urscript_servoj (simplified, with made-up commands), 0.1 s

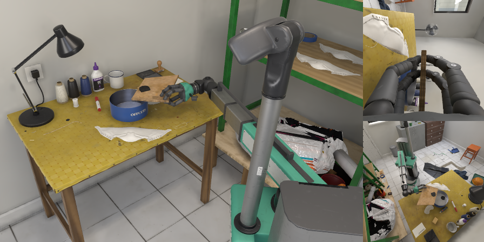R joints -27 137 137 85 -97 -93, 583 546 144, -56 82 -8, -9 4 100, 2, tips 18 -8 145, 18 10 146, -18 8 146, -18 -10 146. Torso joints 595. Camera -809 331 972, 82 8 -56, 11 -99 2
servoj([-0.4724, 0.137, 0.137, 1.4861, -1.6969, -1.6287])
rq_move(250)
set_thumb([0.018, -0.008, 0.145])
set_index([0.018, 0.010, 0.146])
set_middle([-0.018, 0.008, 0.146])
set_ring([-0.018, -0.010, 0.146])
set_torso([0.595])

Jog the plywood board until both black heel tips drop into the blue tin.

servoj([-0.4704, 0.137, 0.137, 1.4859, -1.6977, -1.6378])
rq_move(255)
set_thumb([0.018, 0.015, 0.132])
set_index([0.019, -0.028, 0.120])
set_middle([-0.017, -0.019, 0.131])
set_ring([-0.017, 0.034, 0.111])
